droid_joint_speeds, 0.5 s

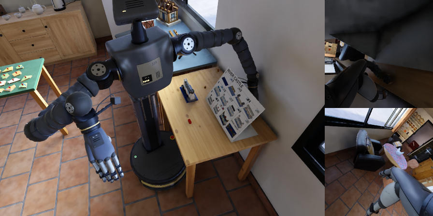R joints 63 68 -30 123 72 -99 42, 470 -317 501, 0 0 -100, 100 0 0, 96, tips 15 -12 123, 21 106 124, 4 106 125, -13 107 122, -28 104 102. L joints 27 84 -92 66 11 33 19, 303 636 58, 21 31 -93, -56 82 15, 55, tips 15 -12 124, 24 -82 125, 6 -82 125, -10 -40 66, -21 -40 59. Torso joints 786. Base. Camera 840 -278 1075, -63 28 -73, 48 87 -8

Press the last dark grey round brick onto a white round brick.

[0.00, 0.00, 0.00, 0.00, 0.00, 0.00, 0.00, 0.00, 0.000, 0.000, 0.000, 0.000, 0.000, 0.000, 0.000, 0.000, 0.000, 0.000, 0.000, 0.000, 0.000, 0.000, 0.000, 0.02, -0.01, 0.00, -0.01, -0.04, -0.01, 0.04, 0.42, 0.000, 0.000, 0.000, 0.000, 0.000, 0.000, 0.000, 0.000, 0.000, 0.000, 0.000, 0.000, 0.000, 0.000, 0.000, 0.000, 0.000, 0.000, 0.000]
